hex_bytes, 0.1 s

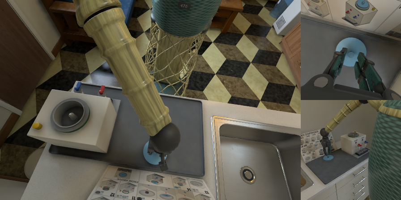R 65 634 96, 0 100 0, -98 0 18, 33. Base. Camera 708, 5 88 46, 100 -6 0

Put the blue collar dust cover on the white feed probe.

80280884C800800800B49800800800
